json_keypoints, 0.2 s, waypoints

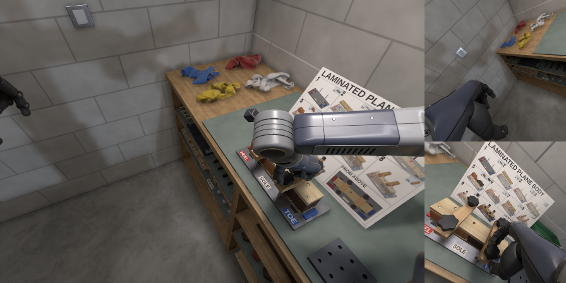R 419 -199 146, -1 0 -100, 42 -91 0, 40, tips 7 19 123, 25 73 125, 8 75 125, -10 42 57, -22 41 52. L 402 383 341, 0 0 -100, -100 0 0, 44, tips 15 -6 124, 15 -87 125, 6 -44 74, -10 -40 66, -21 -39 59. Base. Head 0 46. Camera 113 1 592, 69 0 -72, 0 -100 0
{"right": {"points": [419.7, -199.7, 265.8, 406.5, -172.2, 145.9, 431.7, -226.6, 145.7], "thumb": [7.4, 19.4, 123.4], "index": [25.2, 73.2, 125.1], "middle": [8.0, 75.5, 125.2], "ring": [-9.7, 42.4, 56.9], "little": [-22.0, 40.9, 51.6]}, "left": {"points": [401.8, 382.9, 461.5, 370.0, 382.7, 341.4, 434.5, 382.7, 341.6], "thumb": [15.2, -6.2, 124.1], "index": [15.0, -87.4, 125.3], "middle": [6.1, -43.9, 73.9], "ring": [-9.9, -40.3, 65.6], "little": [-21.2, -38.9, 59.2]}, "base": [0.0, 0.0, 0.000], "head": [-0.001, 0.802]}

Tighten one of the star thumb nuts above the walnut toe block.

{"right": {"points": [419.9, -200.5, 282.3, 407.9, -167.3, 162.4, 430.6, -233.5, 162.2], "thumb": [13.6, 14.6, 124.4], "index": [24.2, 78.9, 125.1], "middle": [7.4, 80.7, 125.1], "ring": [-9.8, 40.7, 60.5], "little": [-21.0, 39.4, 56.2]}, "left": {"points": [402.8, 383.8, 461.5, 369.7, 382.7, 341.6, 435.1, 382.6, 341.4], "index": [14.9, -87.4, 125.8], "middle": [6.1, -43.9, 74.0], "ring": [-10.0, -40.4, 65.4], "little": [-20.9, -38.9, 59.2]}, "base": [0.1, -0.1, -0.001], "head": [-0.006, 0.804]}
